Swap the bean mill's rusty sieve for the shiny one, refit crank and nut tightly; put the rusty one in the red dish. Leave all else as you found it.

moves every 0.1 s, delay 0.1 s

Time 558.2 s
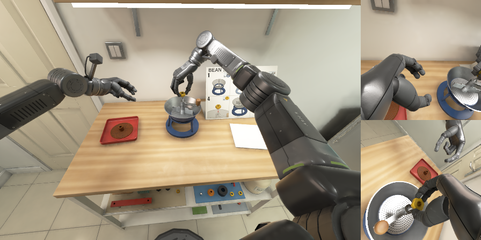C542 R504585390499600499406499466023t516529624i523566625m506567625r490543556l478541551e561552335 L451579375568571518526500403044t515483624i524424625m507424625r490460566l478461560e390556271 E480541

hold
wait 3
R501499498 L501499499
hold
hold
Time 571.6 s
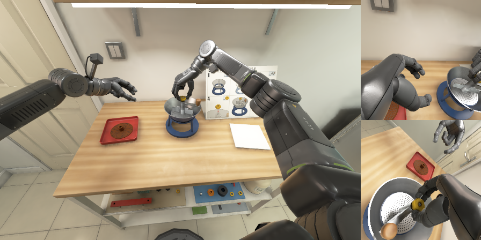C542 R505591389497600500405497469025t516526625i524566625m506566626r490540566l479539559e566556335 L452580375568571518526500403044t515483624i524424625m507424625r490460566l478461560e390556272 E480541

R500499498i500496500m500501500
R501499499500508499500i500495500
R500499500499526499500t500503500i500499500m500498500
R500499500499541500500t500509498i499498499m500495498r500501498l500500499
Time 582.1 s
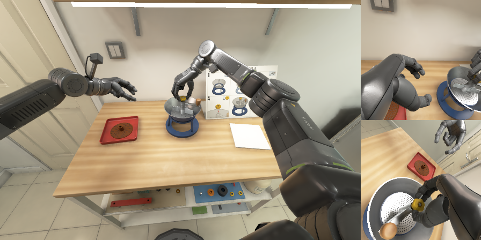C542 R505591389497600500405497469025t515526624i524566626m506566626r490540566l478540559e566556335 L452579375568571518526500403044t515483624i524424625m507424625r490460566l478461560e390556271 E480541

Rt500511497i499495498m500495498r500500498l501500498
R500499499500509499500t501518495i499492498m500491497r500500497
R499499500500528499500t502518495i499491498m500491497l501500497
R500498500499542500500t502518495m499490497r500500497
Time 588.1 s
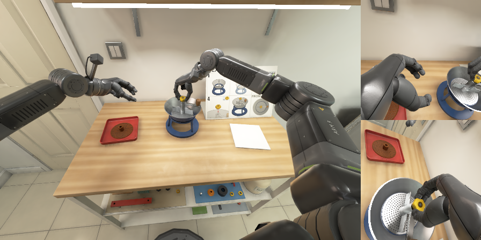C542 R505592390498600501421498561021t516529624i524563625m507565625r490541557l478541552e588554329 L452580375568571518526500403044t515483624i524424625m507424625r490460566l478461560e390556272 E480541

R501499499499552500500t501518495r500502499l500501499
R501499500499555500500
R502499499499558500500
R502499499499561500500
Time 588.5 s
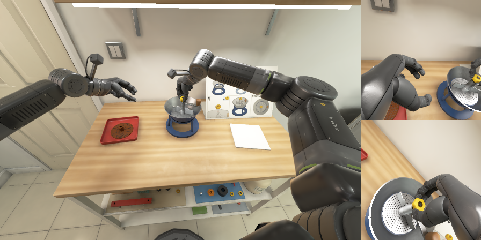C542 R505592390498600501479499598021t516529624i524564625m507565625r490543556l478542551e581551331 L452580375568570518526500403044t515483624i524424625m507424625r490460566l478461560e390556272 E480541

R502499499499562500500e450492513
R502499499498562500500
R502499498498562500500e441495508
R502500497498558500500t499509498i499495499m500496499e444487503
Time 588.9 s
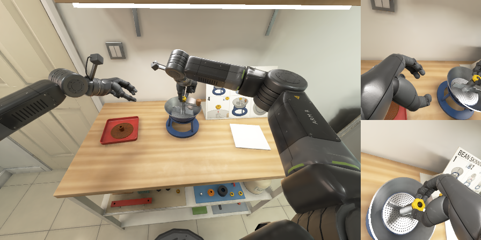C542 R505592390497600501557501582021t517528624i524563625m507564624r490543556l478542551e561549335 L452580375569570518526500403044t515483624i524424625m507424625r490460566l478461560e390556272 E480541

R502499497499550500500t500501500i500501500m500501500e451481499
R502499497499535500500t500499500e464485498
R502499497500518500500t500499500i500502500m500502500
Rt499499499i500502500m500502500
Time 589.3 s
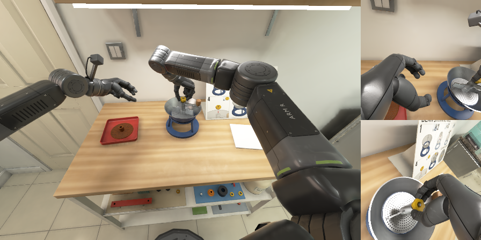C542 R506592390498600501593502536024t518526625i524565625m507566625r490543556l478542551e548544334 L452580375569570518526500403044t515483624i524424625m507424625r490460566l478461560e390556271 E480541

Rt499498499i500502500m500503500
Rt499498499i500503500
hold
Ri500501500
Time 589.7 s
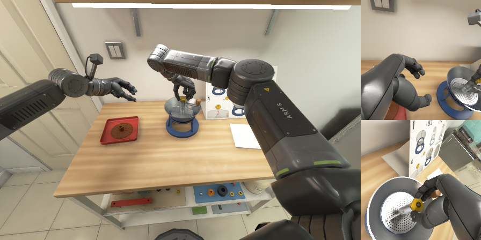C542 R506592390498600501594502534030t517524624i524568625m507569625r490543556l478542551e547544335 L452580375568571519526500403044t515483624i524424625m507424625r490460566l478461560e390556272 E480541

Ri500501500r500499502l500499501
R500499499500501500500t499500501m500501501r500497504l501497503e495497499
R500499499500489500500i499501500r500499505l500499504e508489498
R500498499501467500500t499500501r500499503l500499503
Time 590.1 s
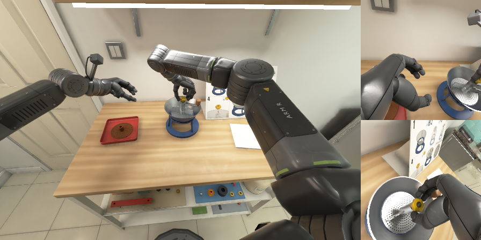C542 R505592390498600501593502537032t516523624i524570625m507570625r490541559l478540553e548542334 L452580375569570518526500403044t515483624i524424625m507424625r490460566l478461560e390556272 E480541

R501498499501448500500t499500500m500501500r500500502l501499505
R501498499501440500500r500500502
R501499499501439500500r500500502l501500504
R500499499501438500500r500500502l500500502
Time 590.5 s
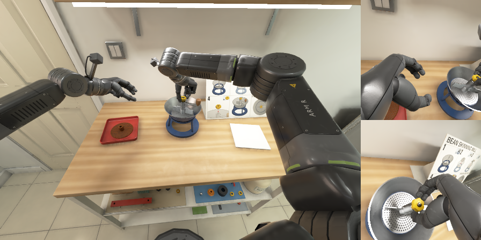C542 R505592390498600500544501590032t515523624i523570625m507570625r490541562l479539558e568540333 L452579375568570519526500403044t515483624i524424625m507424625r490460566l478461560e390556272 E480541

R499499499502439500500r500500502e550508488
R499499499502441500500r500500502
R500498499502444500500r500500502
R500498500501447501500
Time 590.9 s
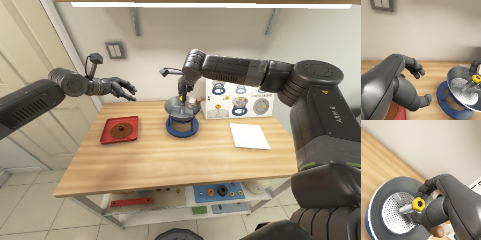C542 R505592389499600501466499594032t515523624i523570625m507571625r490541565l479539559e584544329 L452579375568571518526500403044t515483624i524424625m507424625r490460566l478461560e390556272 E480541

R500498500501451501500r500499501
R499498500501453501500
R499498500501453500500
R499498499501452500500e482523510
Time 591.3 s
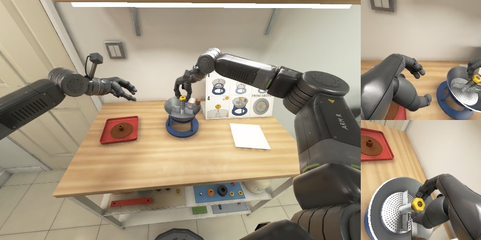C542 R505591390499600501417499555032t515523624i523570625m507571625r490540566l479539559e587550328 L452579375568571518526500403044t515483624i524424625m507424625r490460566l478461560e390556272 E480541

R499499499501449500500e470528513
R500500498501446500500t500503500i500497500m500497500
R500501498501449500500t500505500i500495500m500495500
R499498498501455500500i500495500m500495500
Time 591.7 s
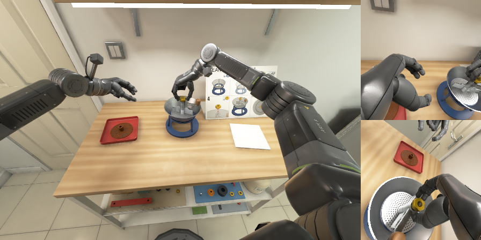C542 R505592390498600501400498490028t515525624i523568626m507568626r490540566l479539559e573557333 L452580375568571518526500403044t515483624i524424625m507424625r490460566l478461560e390556272 E480541

R499498497501472500500t500505500i500495500m499500500
Rt500503499i500497499m500498499
Rt500511497i500495498m500495498r500500498l500501498
R500499499500503500500t500515496i499494498m500493498r500500497l501500497
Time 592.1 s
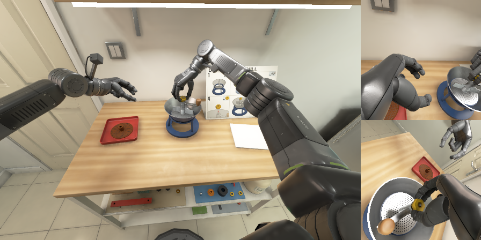C542 R505592389497600501406498466023t515527624i524565625m506566625r490540565l478539559e565556335 L452579375568571518526500403044t515483624i524424625m507424625r490460566l478461560e390556272 E480541

R499499500500520500500t501512497i499496499m500495499r500500497l501501497
R499498500499538500500t501513496i499495499m499495498r500500497l501501497
R500498499499541500500t500515496m499494498r500500497e542503489
R500498499500531501500t500513497m500495498r500500497l500500498
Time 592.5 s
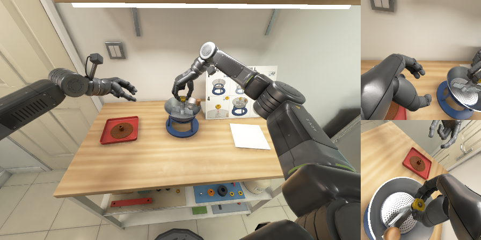C542 R505592390498600500400498503022t516528624i524565625m506565625r490540561l479540555e577558333 L452579375568571518526500403044t515483624i524424625m507424625r490460566l478461560e390556272 E480541

R499498499500521501500r500500497l500500498
R499499499500518500500l500500498
R500499500500517500500r500501497l500501498
R500498500500517500500t501513496l500501498e510494496
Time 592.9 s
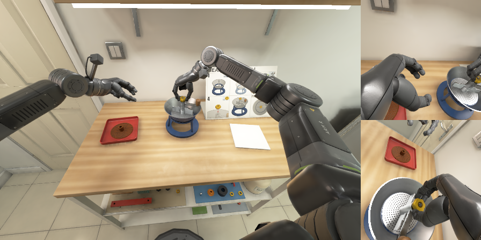C542 R505592390498600501404498529022t516528624i524564625m507565625r490540558l479540553e583558330 L452580375568571518526500403044t515483624i524424625m507424625r490460566l478461560e390556272 E480541

R500498500500517500500t501515496m499494498
R500499500500525500500t501517495i499493498m499493497r499501499l500501499
R500499500499536500500t501519494i499492498m499492497
R501499499499545500500r500502499
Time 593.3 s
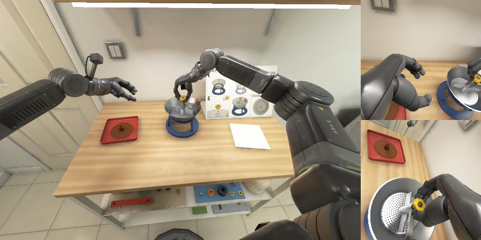C542 R505592390498600500419498559021t516529624i524564625m506565625r490541556l478542551e587555329 L452579375568571518526500403044t515483624i524424625m507424625r490460566l478461560e390556272 E480541

R501499499499550500500t500517495
R501499500499553500500t500520494i498491497m500490497
R501499500499556500500t500519494i498490497
R501499500499559500500
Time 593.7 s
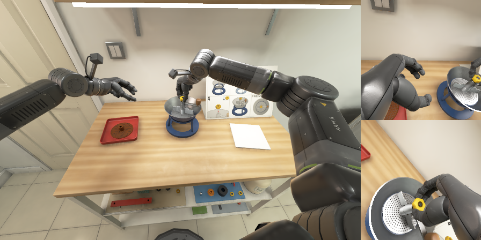C542 R505592390498600500475499597021t516529624i524564625m506565625r490543556l478542551e583551330 L452579375568570518526500403044t515483624i524424625m507424625r490460566l478461560e390556272 E480541

R501499499499561500500
R502499499499562500500t500518495i498492498m500491497
R502499499499562500500t500514496i499494499m500493498e444494510
R502499498498562500500t500512497i499495499m500494498e442491506
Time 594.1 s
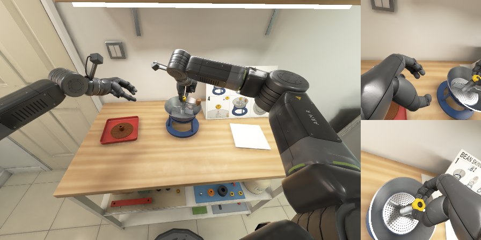C542 R505592390497600501553501585021t516528624i524564625m507564625r490543556l478542551e565549335 L452580375568570518526500403044t515483624i524424625m507424625r490460566l478461560e390556272 E480541

R502499497498556500500t500506498i500498499m500498499e445484502
R502499497499547500500t500501500i500501500m500501500e452483499
R501499497500530500500t499500500i500501500
R501498497500513500500t499499500i500502500m500502500e485492498 Le501501501
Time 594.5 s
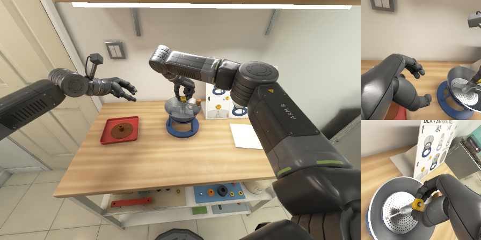C542 R506592390498600501593502536024t517526625i524565625m507566625r490543556l478542551e548544334 L452580375569570519526500403044t515483624i524424625m507424625r490460566l478461560e390556271 E480541

R501499498500485500500t500499500i500502500m500502500e512488498
R501499499500459500500t500497500i499504500m500504500e535483498
R501499499501443500500t500497499
R501500499501438500500t499497499
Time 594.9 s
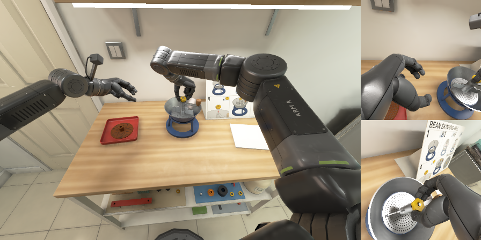C542 R506592390498600501572501570031t517523625i524569626m507569625r490543556l478542551e559539334 L452580375569570519526500403044t515483624i524424625m507424625r490460566l478461560e390556272 E480541

R500500499501438500500
R499499499501438500500t499500500r500500503l501498502
R499498499501439500500r500499504l501498503
R499498499502440501500r500498507l500498506e541512488
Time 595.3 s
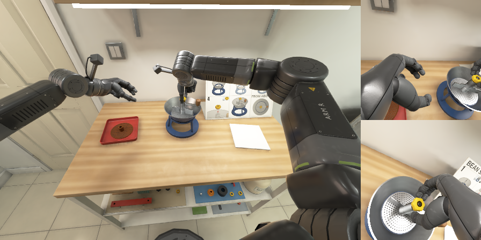C542 R505592390499600500498500600033t516523624i524570626m507570625r490542558l479540553e578542331 L452580375568571518526500403044t515483624i524424625m507424625r490460566l478461560e390556272 E480541

R499498499502443501500l500499505
R499498498502448501500r499500503l500499503
R499497499502451501500r500500502l500500502
R499498499501452501500r500500502l500500502
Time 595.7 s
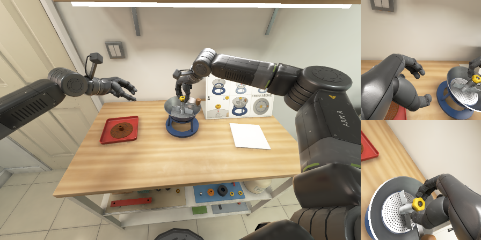C542 R505592390499600500433499575032t516523624i524570626m507570625r490541564l478539558e587546328 L452579375568571518526500403044t515483624i524424625m507424625r490460566l478461560e390556272 E480541

R500498499501452501500
R499498499501451501500e480527510
R499498499502447500500r500499501e466528514
R499500498501447500500t499503500i500495500m500496500
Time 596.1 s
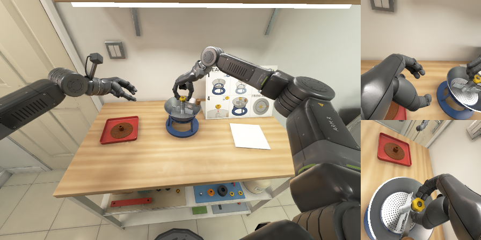C542 R505592390498600500402498519032t516523624i524570626m507570625r490541565l478539559e581556331 L452579375568571519526500403044t515483624i524424625m507424625r490460566l478461560e390556272 E480541

R499500498501451500500t499504500m500495500
R499498498501462500500i500494500
R500498498501478500500t500504500i500499500m500501500
Rt500502499i500498499m499499499
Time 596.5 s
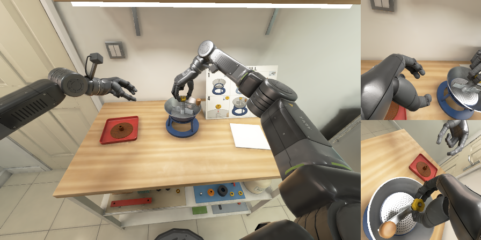C542 R505592389497600500406498467026t515525624i524566626m507566625r490540566l478539559e566556335 L452579375569570518526500403044t515483624i524424625m507424625r490460566l478461560e390556271 E480541

Rt500510497i499495498m499496498r500501498l501500499
R500499499500508499500t501517495i499491497m499491497r500500497l501500497
R500499499500526499500t501518495i499490497m500491497
R500498499500541500500r500500497l501500497
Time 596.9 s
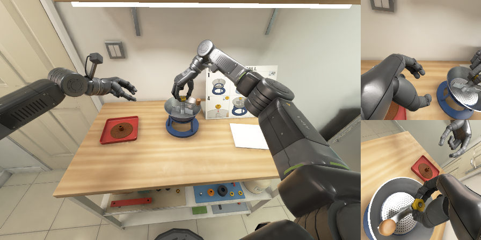C542 R505592389499600500402499478021t515528624i524564625m506564624r490540563l479539557e569557334 L452579375568571518526500403044t515483624i524424625m507424625r490460566l478461560e390556272 E480541

R500498499500538501500r500500497l501501498e540500489
R500498499500527501500r500500497l501501498
R500498499500519501500t502517495r500500497l500500498
R500498499500517501500
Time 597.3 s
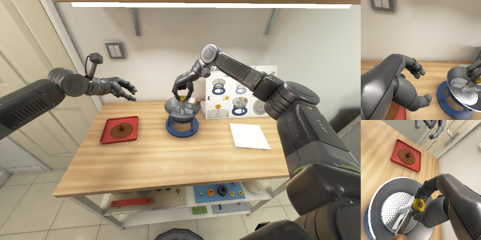C542 R505592389498600501402498519021t515528624i524563625m506565624r491540560l479540554e581557331 L452579375568571518526500403044t515483624i524424625m507424625r490460566l478461560e390556272 E480541

R500498499500517500500r500501497l500500498
R500498499500517500500
R500498499499518500500
R500498500499527500500r499501499l500501499
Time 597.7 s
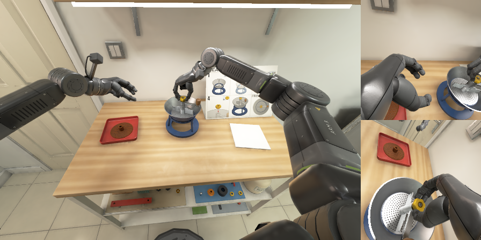C542 R505592389498600501409498541021t515528624i524564625m506565624r491541557l479540552e585556329 L452579375568571518526500403044t515483624i524424625m507424625r490460566l478461560e390556272 E480541

R500499500499538500500
R501499499500546500500
R501499499499551500500r500501499l500501499
R501499499499554500500
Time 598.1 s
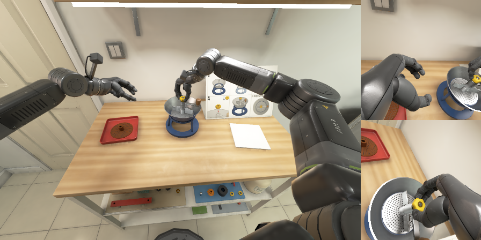C542 R505592390498600501445499584021t516529624i525564625m506565624r490542557l478541551e587553329 L452579375568571518526500403044t515483624i524424625m507424625r490460566l478461560e390556272 E480541

R501499499499557501500
R501499499499560501500
R501499499499561500500e452491514
R501499499498562500500
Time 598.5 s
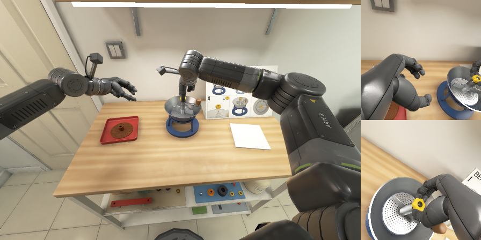C542 R505592390497600501520500598021t516528624i525564625m506565624r490542556l478542551e575550333 L452579375568571518526500403044t515483624i524424625m507424625r490460566l478461560e390556272 E480541

R502499498498562500500
R502499498498561500500t500513496i498494498m500494498r500501500e443491505
R502499497499554499500t500505499i499498500m500498500r500501500e446482501
R502498497499544499500t500499500i500501500m500501500r500499500e455481498
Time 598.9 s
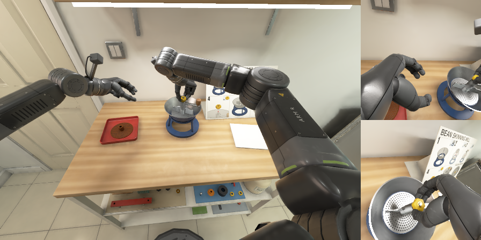C542 R506592390498600501583502555022t516528624i524564625m507565624r490543556l478542551e554546335 L452580375569570518526500403044t515483624i524424625m507424625r490460566l478461560e390556271 E480541

R501498497500527500500t500499500i500501500m500502500r500499500
Rt499499500i500502500m500502500
R501499498t499498500i500502500m500503500
Ri500502500m500502500
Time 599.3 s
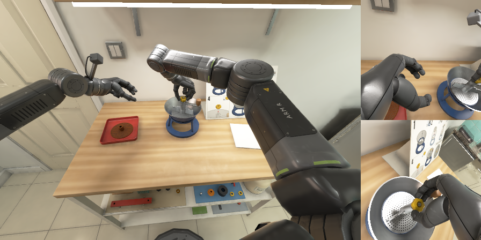C542 R506592389498600501594501534027t516525624i525567625m507567624r490542556l478542551e547544334 L452579375568570518526500403044t515483624i524424625m507424625r490460566l478461560e390556271 E480541

hold
hold
R500499499500501500500e496496499 Le501500501
R500499499500498500500i500501500r500499502l500499501e500492498
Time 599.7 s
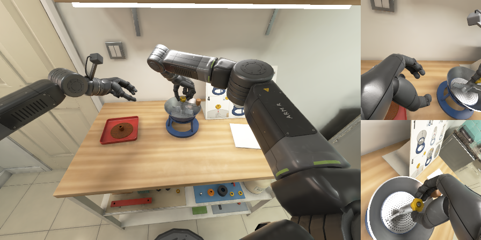C542 R506592390498600501594502534029t516524624i525568625m507568624r490542556l478542551e547543334 L452580375568570518526500403044t515483624i524424625m507424625r490460566l478461560e390556272 E480541

R501498500500478500500m500501500r500497503l501497503e519486498
R501499500501456500500i499502500m500502501r500499506l500498505
R502499499501443500500t499499500
R501499498501439500500r500500503l500500502
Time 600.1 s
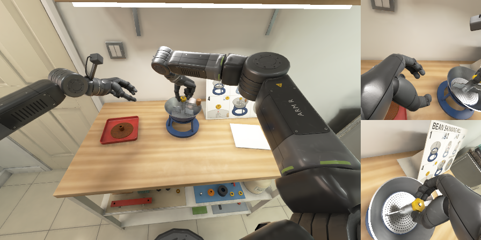C542 R506592390498600501569501573032t516524624i524570625m507570625r490540562l478539555e560539334 L452579375569570518526500403044t515483624i524424625m507424625r490460566l478461560e390556272 E480541

R501498499501439500500r500500502l501500502
R500499499501439500500r500500502
R499498499502440500500r500500502e547510488
R499498499502441501500r500500502l500500502
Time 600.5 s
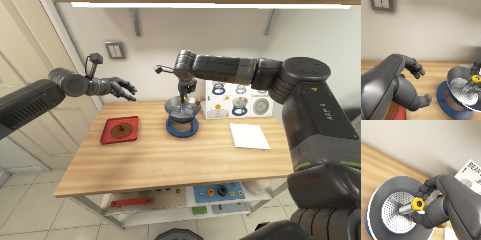C542 R505592390499600500494500600032t515523624i524570625m507570625r490540564l479539557e579542330 L452580375568571518526500403044t515483624i524424625m507424625r490460566l478461560e390556272 E480541

R499498499502445501500r500500502
R500499500501449501500l500500502
R500498500501452501500
R500498500501453500500
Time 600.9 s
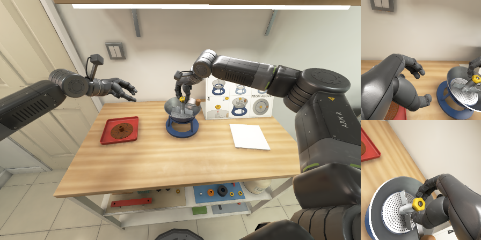C542 R505593390499600500431499573032t515523624i524570625m507570625r490540566l479539559e587548328 L452580375568571518526500403044t515483624i524424625m507424625r490460566l478461560e390556272 E480541

R499498500501453500500
R498498499501451500500e477527511
R499499499501447501500
R500500498501447501500t500504500i500495500m500495500
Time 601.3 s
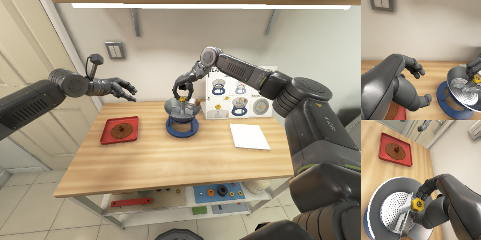C542 R505592390499600500401499517032t515523624i524570625m507570625r490540566l479539560e580556331 L452579375568571518526500403044t515483624i524424625m507424625r490460566l478461560e390556272 E480541

R500498498502451500500
R499498497501464500500t500504500i500495500m500495500
R499499497501481499500t500503500i500499500m500500499
Ri500498499m500498499
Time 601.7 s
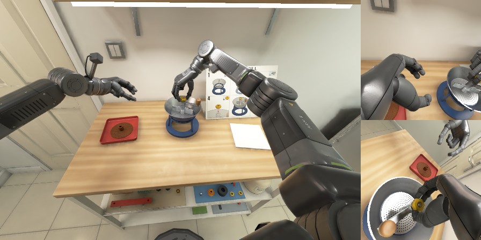C542 R505592389497600500406498467025t515526624i524566626m507566625r490540566l479539560e566556335 L452579375568570518526500403044t515483624i524424625m507424625r490460566l478461560e390556271 E480541

Rt500511497i499495498m499495498r500500498l500500498
R500499499500510500500t501518495i499491498m499491497r500500497l501500497
R500499500499529500500t502519494i499491498m499491497
R500498500499541500500m500491497r500500497l501501497
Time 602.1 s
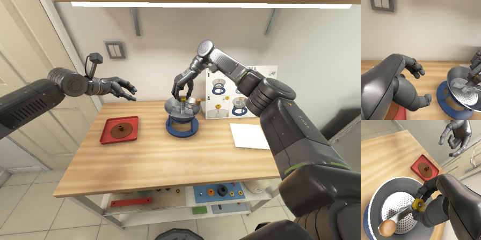C542 R505592389498600501402499481021t516528624i524564625m506565625r491540563l479539557e571557334 L452579375568571518526500403044t515483624i524424625m507424625r490460566l478461560e390556272 E480541

R500498499499536501500i498491498m500491497r500500497
R500498499500526501500t501518495m500490497l500500498
R500499499500519501500r500500497l500500498
R500499500500517500500
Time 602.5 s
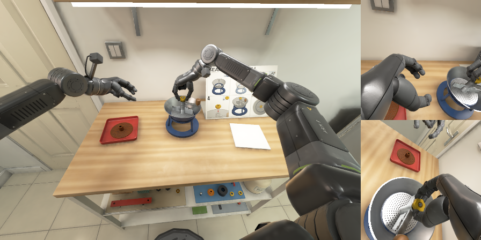C542 R505592389498600500402498520021t514528624i524564625m506565625r491540560l479540554e581558331 L452579375568571518526500403044t515483624i524424625m507424625r490460566l478461560e390556272 E480541

R500499500500517500500i499492497r500501497l500501498
R501499500500518500500e510492496
R501499500500518500500
R501499501500517500500t506519494i498494498m499490496r499501499l500501499
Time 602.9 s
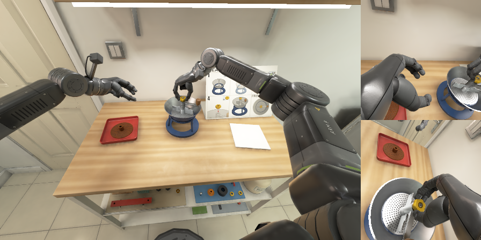C542 R505592390497600501409497542021t512528624i524563625m507565625r491541558l479541552e586556330 L452579375568570518526500403044t515483624i524424625m507424625r490460566l478461560e390556272 E480541

R501499501500517500500
R502499501500517500500
R502499501500517500500t508520494r500501499l500501499
R502499501500517500500
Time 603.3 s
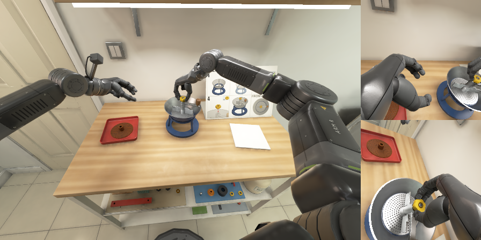C542 R505592390497600501420497560021t511528624i524563625m506565625r490542557l478542551e588554329 L452579375568570518526500403044t515483624i524424625m507424625r490460566l478461560e390556272 E480541

R502499501500518499500
R502499501500518499500t510519494i498493498m499488495r500501499
R502499501499518499500
R503499501499518500500e496501502
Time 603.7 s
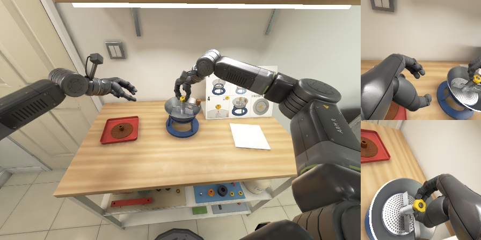C542 R505592390498600501436498576022t511528624i524563625m506566625r490543556l478542551e588553329 L452579375569570518526500403044t515483624i524424625m507424625r490460566l478461560e390556272 E480541

R499499497500496500500t511520494e500501500
Ri498491497m500493497
hold
hold
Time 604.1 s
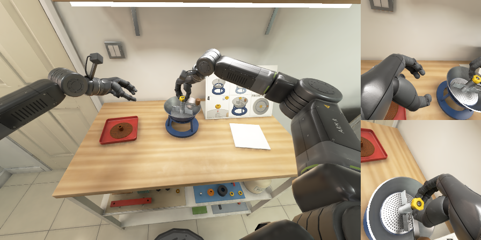C542 R505592390497600501433497574020t515529624i523565625m505562624r490543556l478542551e588553328 L452579375568571518526500403044t515483624i524424625m507424625r490460566l478461560e389556271 E480541

hold
R499498498500500500500
Rt506518495i499489497
hold
